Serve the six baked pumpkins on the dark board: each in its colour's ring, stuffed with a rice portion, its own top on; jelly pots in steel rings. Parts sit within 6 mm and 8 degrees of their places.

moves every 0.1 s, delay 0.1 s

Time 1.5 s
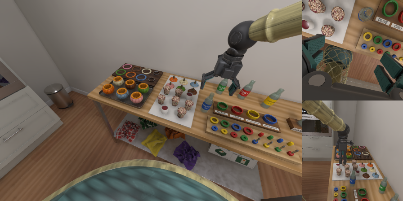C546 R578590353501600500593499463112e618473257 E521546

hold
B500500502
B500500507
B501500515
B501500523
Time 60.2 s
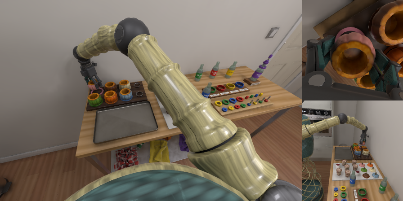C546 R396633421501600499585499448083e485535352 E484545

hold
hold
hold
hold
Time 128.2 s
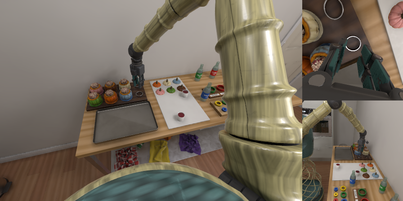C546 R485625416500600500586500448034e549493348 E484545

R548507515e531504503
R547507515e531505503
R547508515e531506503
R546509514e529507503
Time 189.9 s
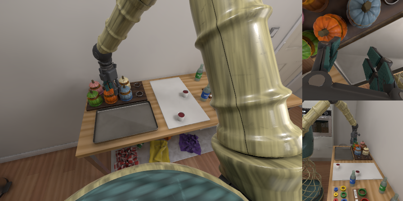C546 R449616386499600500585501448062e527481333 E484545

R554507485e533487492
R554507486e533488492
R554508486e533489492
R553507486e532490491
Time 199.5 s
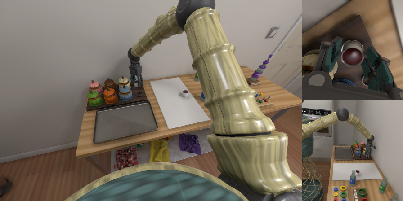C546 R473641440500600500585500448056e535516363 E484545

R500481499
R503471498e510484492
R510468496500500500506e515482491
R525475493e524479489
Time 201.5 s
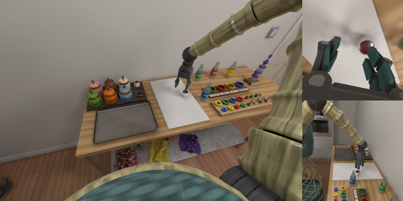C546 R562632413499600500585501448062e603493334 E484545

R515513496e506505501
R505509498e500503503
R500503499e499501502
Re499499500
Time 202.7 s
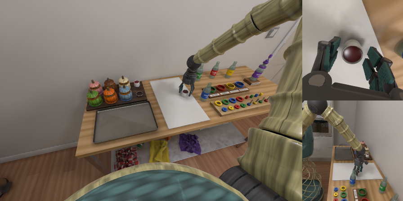C546 R567643412500600500585500448062e603498338 E484545

R499504499e501503502
Re500501501
hold
R499499500501500500477
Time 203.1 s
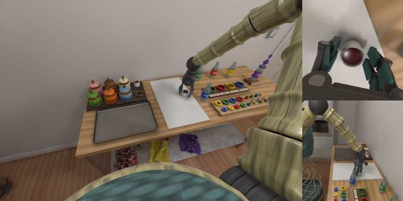C546 R566644412500600500585500448062e603499339 E484545

hold
hold
hold
hold
R500500499500500500496
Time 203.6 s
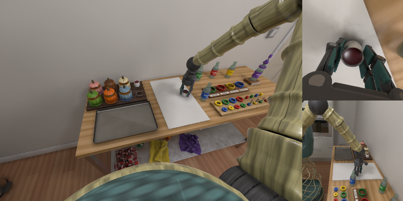C546 R566644412500600501585501448042e603498339 E484545

hold
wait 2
R500494500
R498486500
R492477500e500490491
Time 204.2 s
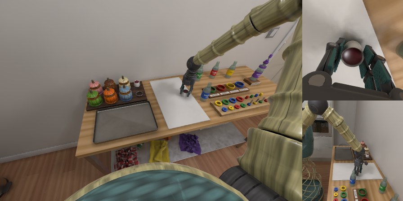C546 R566642412500600500585501448042e603497337 E484545

R484472499e496488491
R468475500e484487497
R454482500e472489505
R446490500e464492510
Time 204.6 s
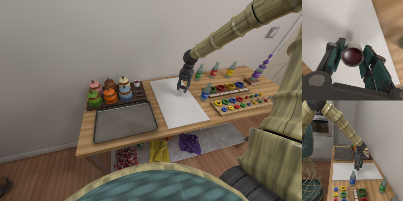C546 R554632412500600501585500448042e596492336 E484545

R444495500499500500500e463496512
R444497500e462498513
R444497500e463498512
R444498500e463499511
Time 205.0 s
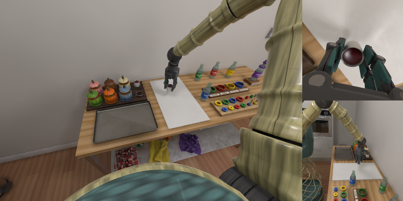C546 R530630413500600500585499448042e579490341 E484545

R443497500e462501509
R444497500e462502508
R444497500e462503508
R444498500e462504508
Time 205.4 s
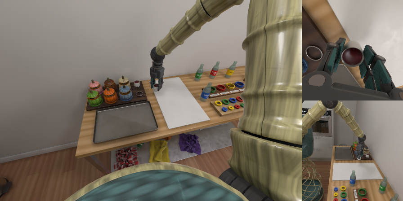C546 R505629413500600500585500448042e562490346 E484545

R445499500e462505507
R450502500e465507507
R457505500e469509506
R472509500e478509506
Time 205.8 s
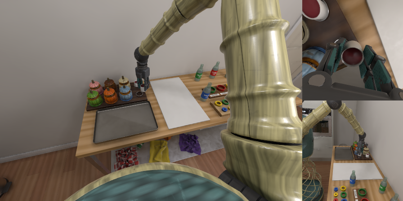C546 R484630413501600500585499448042e546494349 E484545

R485510500e488507505
R495507499
hold
R500499500
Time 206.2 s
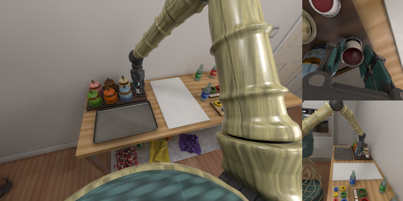C546 R479634413500600500585500448042e543496350 E484545

hold
R500500500
R501504500
R501508500
R500512500
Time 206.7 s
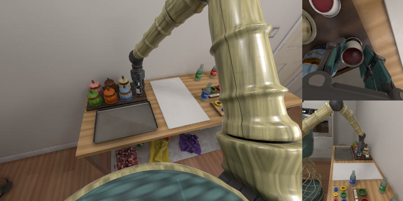C546 R480635413500600500585500448042e542497351 E484545

R500513500
R500511499
R500507499
R500503500
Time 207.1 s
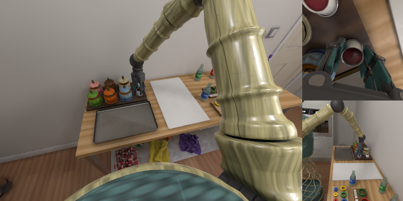C546 R480640413500600500585500448042e541499352 E484545

R499501500500500500513
hold
hold
hold
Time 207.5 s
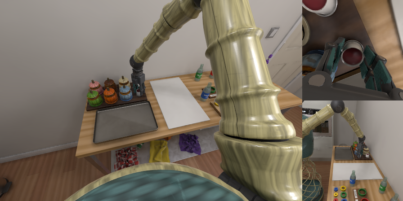C546 R480641413500600500585500448056e541499353 E484545

R500500500
hold
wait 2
R500491499
R501480499e508490493
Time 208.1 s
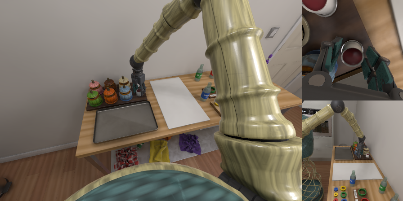C546 R480640413500600500585500448056e541498352 E484545

R504466499e515484488
R509457499500500500540e519479484
R517453499500500500540e525476481
R526455498500500500540e530477480
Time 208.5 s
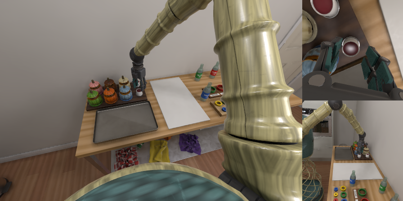C546 R482625413500600500585500448060e549490345 E484545

R537465497500500500540e536481481
R545475497500500500520e539485483
R547483497e538489486
R543487498499500499500e534492487
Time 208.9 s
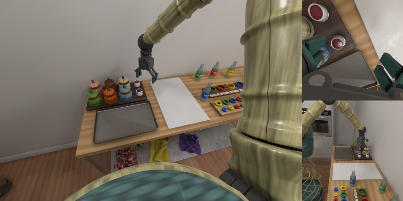C546 R499611412499600501585501448112e566482337 E484545

R533492498
R521495499
R510498499
hold
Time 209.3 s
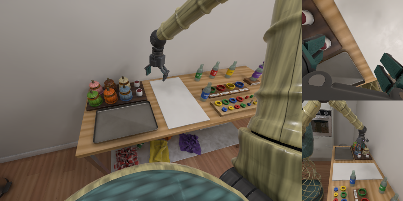C546 R512608411500600500585500448112e573481334 E484545

hold
hold
hold
hold
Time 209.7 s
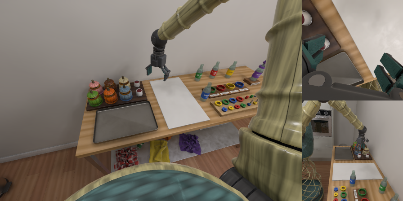C546 R512608411500600500585500448112e573481334 E484545

hold
hold
hold
hold
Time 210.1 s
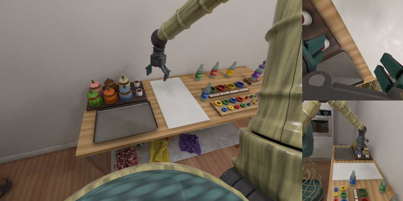C546 R512608411500600500585500448112e573481334 E484545

hold
hold
hold
hold
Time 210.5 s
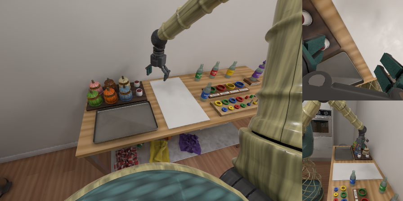C546 R512608411500600500585500448112e573481334 E484545

done
